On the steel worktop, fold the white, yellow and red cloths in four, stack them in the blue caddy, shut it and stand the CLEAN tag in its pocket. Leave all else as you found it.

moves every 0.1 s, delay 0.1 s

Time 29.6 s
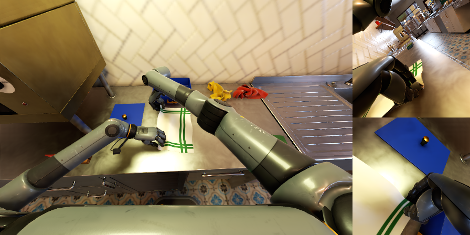C551 R477631375537593502407537499014t517532623i525563625m506563624r486562621e531567305 L480632313538593502408538492014t517468623i525437625m506437625r486438621e386590243 E500552

hold
R499498500t500498500i500502500m500502500r500503500 L499498500t500502500i500499500m500498500r500497500
R494487499t500494500i500505500m500505500r499506500e499491503 L494487500t500506500i500495500m500495500r499494500
R491477499500501500500e505485505 L489477500500499501500
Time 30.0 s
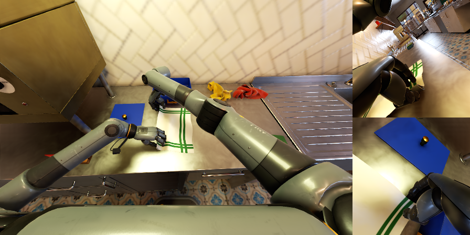C551 R477630375537593502407537499021t517528624i525566625m506566624r486566621e530566304 L480631313538593502408538492021t517472623i525434625m506434625r486434621e386589243 E500552

R499476497501504502500e528494512 L488476501499496502500
R512481494501507504500 L490480504498493504500i500498500m500498500r500498500
R528486493501511506500t500494500i501506500m500506500r499506500 L495485508497490506500t500506500i501493500m500493500r499493500
R540490492501514508500t500489500i501511500m500512500r499511500 L498490510497487508500t500512500i501488500m500488500r499489500
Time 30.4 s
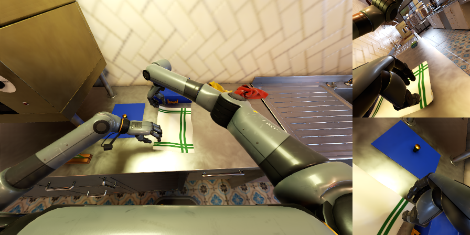C551 R478620373534594501406534506030t517523624i526570625m506570624r485570621e542564309 L475621315533594503407533484031t517477623i526430625m506430625r485429621e382583242 E500552

R547493490502515509500t500484500i501516500m500516500r499516500 L498493511497485508500t500516500i501485500m500484500r499485500
R548494488502516510500t500482500i502517500m500517500r498517500 L497493512497484508500t500518500i502483500m500483500r498483500
R549494488502517510500t500485500i501514500m500514500r499514500 L497493511497484509500t500515500i501487500m500486500r499486500
R549494489502517509500 L497494512497484510500t500509500i501492500m500492500
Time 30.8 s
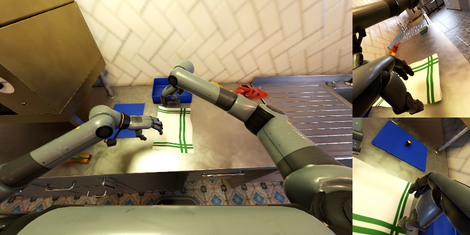C551 R497617369520598499406520529068t517505624i527589625m506589625r484589621e572573305 L472618320520598504410520461069t517495624i527410625m506410625r484410622e380579245 E500552

R549495490502516509500 L498494512497483509500e506507512
R547495490502516509500 L499494512497483508500
R540496488501517508500 L499495513497484508500
R531497487501517506500 L500496514498484507500
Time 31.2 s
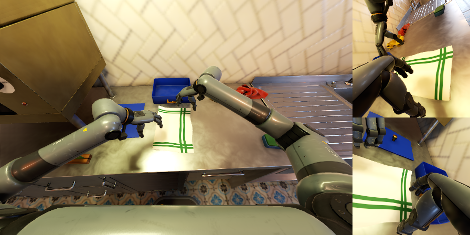C551 R517615364506600499415505553079t517498624i528594625m506595625r483595621e595579291 L471616325506600502421506439080t517502624i528405625m506405625r483405621e382581250 E500552

R518498486501518504500 L502498514499484504500
R507499485500518502500 L505500514499485502500
R498501484500518500500 L507500514500485501500
R494501484500519499500 L508501514500484500500
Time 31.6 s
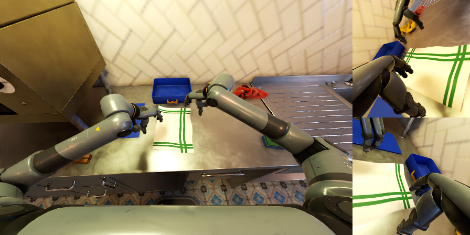C551 R524614358500600500432500574079t517498624i528594625m506595625r483595621e605582280 L473615331500600500437500422080t517502624i528405625m506405625r483405621e387586258 E500552

R492501483500519500500 L508501514500485500500
R492501483500519500500 L508501515501485500500
R491501483500519500500e493510499 L508501515501485500500
R492502483500518499500 L508502514500485500500
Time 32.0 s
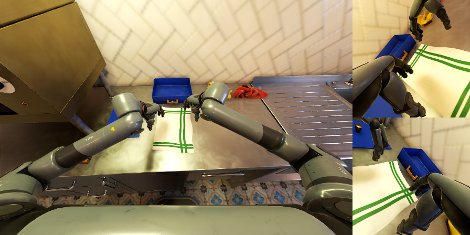C551 R521614350500600500457500590079t517498624i528594625m506595625r483595621e604587277 L476616338500600500458500409080t517502624i528405625m506405625r483405621e393591264 E500552

R493505485500516499500 L507504513500486500500
R494509488499514500500 L506508512501488500500
R495516491499510500500 L504516508501492500500
R497521494500506500500 L503521504500496500500
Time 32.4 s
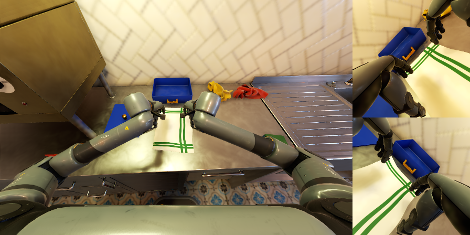C551 R518617344500600500479500598079t517498624i528594625m506595625r483595621e600592276 L479619343500600500477500403080t517502624i528405625m506405625r483405621e401595269 E500552

R498515497 L501515502500498500500
hold
hold
hold
R502510502 L500510503
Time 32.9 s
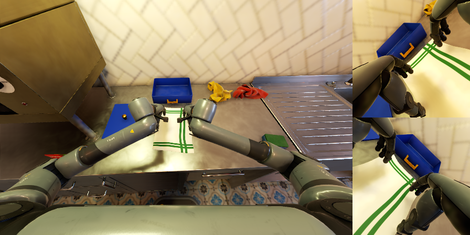C551 R517622343500600500482500598079t517498624i528594625m506595625r483595621e599595274 L480624344500600500479500402080t517502624i528405625m506405625r483405621e402598269 E500552

R503519504 L499519507
R502522503 L499522507
R501520503 L500520505
R501517501 L500517503
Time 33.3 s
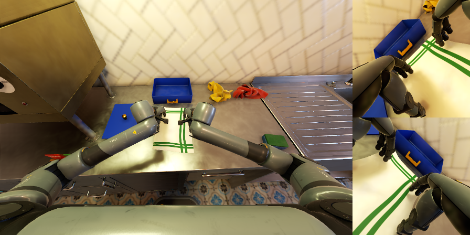C551 R518629344500600500482500598079t517498624i528594625m506595625r483595621e599596272 L479630346500600500479500402080t517502624i528405625m506405625r483405621e403599268 E500552

R501514500 L500514501
R500508500 L500508500
hold
hold
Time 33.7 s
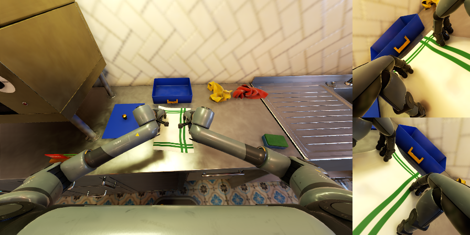C551 R518634346500600501482499598080t517498624i528595625m506595624r483595621e599598272 L479635348500600501479501402080t517502624i528405625m506405624r483405621e404600267 E500552

hold
Rt500500499
R501505500m500501501 L500505500
R500507500 L500506500
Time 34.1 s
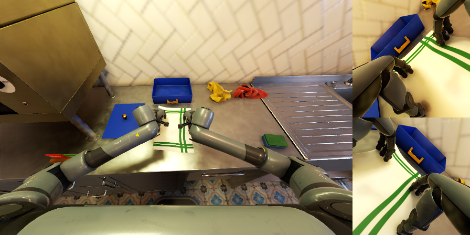C551 R518634345500600501482499598080t517498623i528595625m506595624r483595621e599598271 L479635348500600501479501402080t517502623i528405625m506405624r483405621e404600267 E500552

Rt500505500i500496500m500494501r500496500 L500507499t500494500i500504500m500505500r500504500
R501507498t500508501 L499507498
R501507497i500496500r500496500 L499507497i500504500
R501507497t501507500i500495500m500495500r500496500 L499507497t501493501i500505500m500506501r500504500
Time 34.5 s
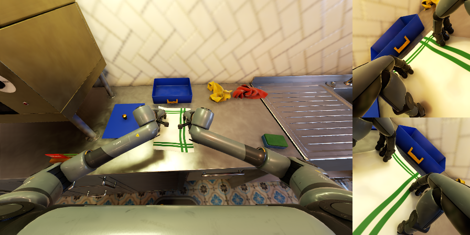C551 R518634345500600502482498598075t516501623i528591625m506593624r483591621e599598271 L479635347500600501479501402075t516500623i528408625m506408624r483409621e404600267 E500552

R502507497m500495500r500496500 L499507497t501493501
R502507497t501505500i500495500m500495500r500496500 L498507497i500505500m500505500r500504500
R502507497t500507501i500495500m500495501r500495500e502498499 L498507497t501495500i500505500m500505500r500504500
R501507497i500495500m500495501r500495500 L498507497i500505500m500505500r500504500
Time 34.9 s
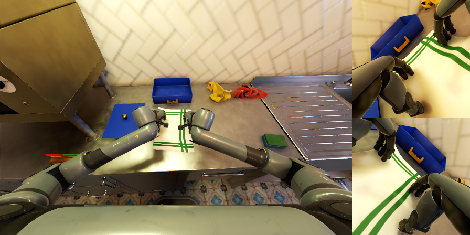C551 R518634344500600501482498598066t516505623i527587625m506589624r484587621e599597271 L479635346500600501479501402066t516495624i527413625m506412624r484413621e403600266 E500552

R502507497i500495500m500495500r500495500 L498507497t501496500i500505500m500505501r500504500
R502507497t501504500i500495500m500495500r500495500 L498507496t501495500i500505500m500505500r500504500
R502508497t501503500i500495500m500495500r500495500 L498507496t501495500i500505500m500505500r500505500
R503508497t501503500i500495500m500495501r500495500 L498507497t501495500i500505500m500505500r500505500
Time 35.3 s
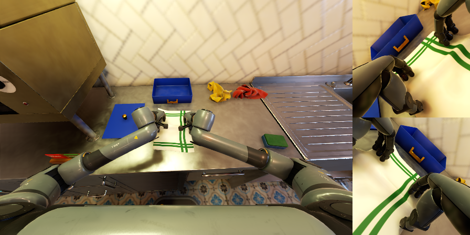C551 R518634343500600501482499598057t516510624i527583625m506585624r484580621e600597270 L479635345501600501479501402057t516491623i527417625m506417624r484418621e403600265 E500552

R503507496t501504500i500495500r500495500 L498507497t501495500i500505500m500505500r500505500
R503508496t501504500i500495500m500495500r500495500 L498507497t501495500i500505500m500505500r500505500
R503508497t501504500i500495500m500495500r500495500 L497507497t501495500i500505500m500505500r500506500
R503508497t501504500i500495500m500495500r500494500 L497507496i500505500m500505500r501506499
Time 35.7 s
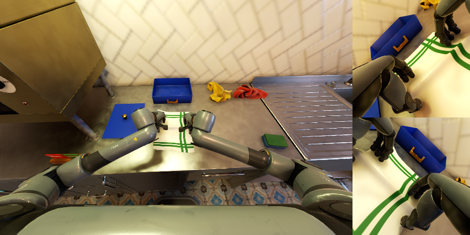C551 R518634341499600501481499598050t516514623i526579625m506582624r485575621e601597269 L479635344501600501478501402050t515487623i527420625m506421624r485423621e402601264 E500552

R503508497t501504500i500495500m500495500r501494500 L497507497t502496500i500505500m500504500r501506499
R503508497t501504500i500495500m500495500r501494500 L497507497t501496501i500505500m500504501r500506500
R503508496t501504500i499495500r501494500 L497507497t501496501i500505500m500504501e497498499
R503508496t501504500i499494499m500495500r501494500 L497508497t501496501i499505500m500505500r500505500
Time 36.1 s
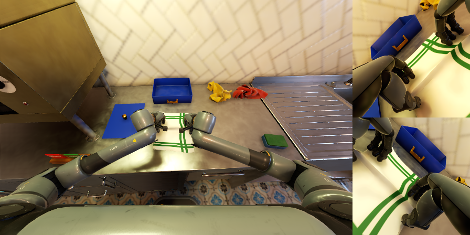C551 R519634340499600501481499598042t516518623i526576625m506577624r486567621e601598268 L479635342501600501478502402041t516482623i526423625m506426624r485431621e402601263 E500552

R503508497t501504500r501494500 L497508497t501496500i499505500m500506500r500505500
R503507497i499495500m500496501r501494500 L497508497t501495500i499505500m500505500r500505500
R503507497t501503500i500496500m500496500r501494500 L497508497t501496500i499506500m500505500r500505500
R503507497i500496500m500495500r501494499 L497508496t501496500i499506500m500506500r500505500
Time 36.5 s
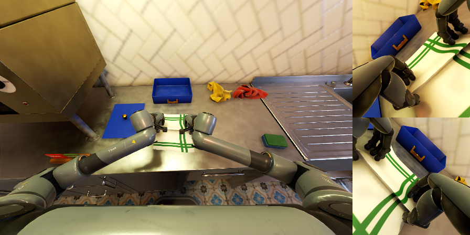C551 R519634339499600501482499598032t516524623i526571625m506572625r486559621e602598267 L479635341501600501478501402030t516476624i526429625m506431625r486438621e400600262 E500552

R503507496t501503501i500495500m500495500r501494499 L497508496t501495500i499506500r500505500
R503507496m500495500r501494500 L496508496i499507499m500506499r500505500
R503507497t500503501i500495500m500495500 L496508497t501495500i499507499m500506499r500505500
R503508497t500504500i499494500m500495500r500495500 L496508497t501495500i500503499m500506500r500505500
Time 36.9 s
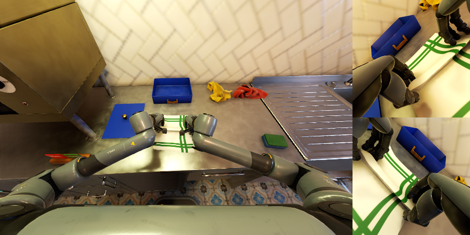C551 R519634337499600501482498598024t517528623i526569625m506567624r487552621e602598267 L478635339501600502478502402020t516472624i525433625m506436625r487444621e400600261 E500552

R504508496t500504500i499493499m500495500 L496508497t501495500m500505500r500506500
R504508496t500505500i500497499m500495500 L496508496t500495500m500501500r501506500
R504508497t500505500i500498499m500494500 Lt500498499m500502499r500501500
Rt500506500m500499500 Lt501487496i499506499m500506498r499493500
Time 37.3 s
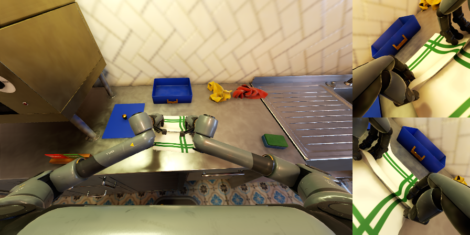C551 R519634336499600502482498598019t517530624i525567625m506565625r487548621e602598266 L478635338501600502478502402017t517469624i525436624m506436626r487450621e400600261 E500552

Rt500507500m500499499 Lt502477491i499513496m500511496
Rt501507498i500497499m500496498r499509500 Lt503469487i499516494m500513495
Rt502518493i499490497m500491497r499510500 Lt503473488m500512496
Rt503528488i499483495m500487496 Lt502477490
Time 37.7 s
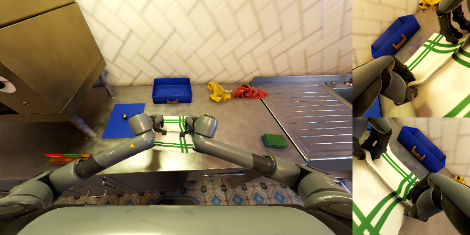C551 R519634336499600501482499598016t517534624i525566625m506566625r487552621e602598266 L478635338501600502478502402004t519460621i525441623m506437624r487443621e399600261 E500552

Rt503530486i499482494m500487496
Lr500501500
Li499513495
R503508500m500487495 L496506500
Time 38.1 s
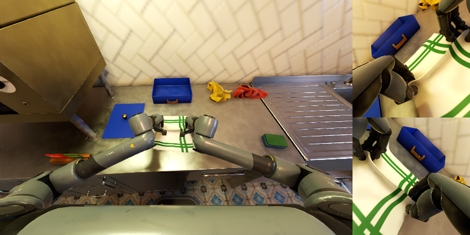C551 R519634336499600502482498598008t517540622i525565624m506565625r487557621e602598266 L478635338501600502479502402004t520459621i525441623m506438624r487443621e399600260 E500552

Rt504524489
L497505501
R502507499
Lt500479490
hold
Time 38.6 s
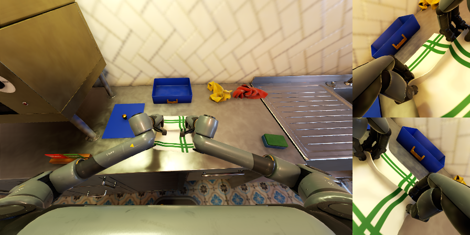C551 R519633336499600502482498598008t516541621i525565624m506565625r486557621e602598265 L478635338501600501479501402003t520459621i525440623m506438624r487444621e399600260 E500552

hold
L496505500
R503507500 L496504500
R503506500 Li499514495
L497503501m500511496
L497503501t500479490m500510497r500501500
hold
